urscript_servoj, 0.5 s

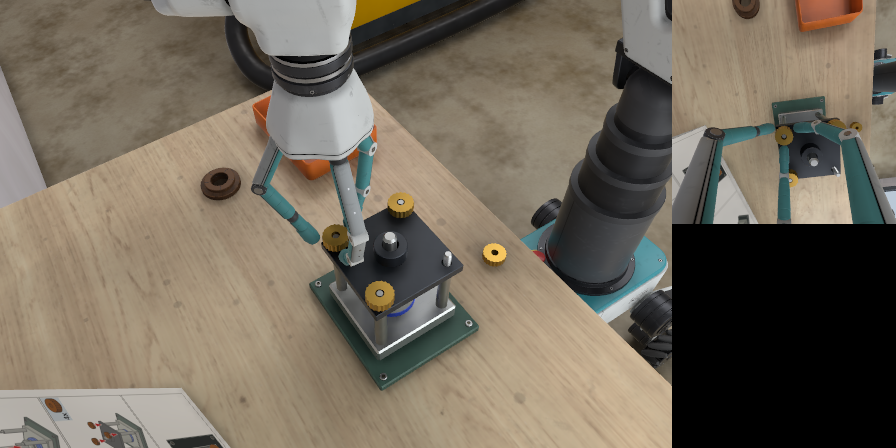R joints 113 12 -96 67 -74 94 91, 605 55 128, -1 0 -100, -80 60 0, 34, tips 0 -23 199, 20 12 200, -20 12 200. Torso joints 259. Camera 750 373 594, -26 -56 -79, -86 51 -8
servoj([1.9728, 0.2123, -1.6807, 1.1709, -1.2972, 1.6354, 1.5911])
rq_move(206)
set_thumb([0.000, -0.023, 0.199])
set_index([0.020, 0.012, 0.200])
set_middle([-0.020, 0.012, 0.200])
set_torso([0.259])

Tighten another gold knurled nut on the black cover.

servoj([1.9256, 0.2147, -1.5951, 1.1713, -1.3704, 1.6828, 0.2412])
rq_move(204)
set_thumb([0.000, -0.024, 0.199])
set_index([0.020, 0.012, 0.199])
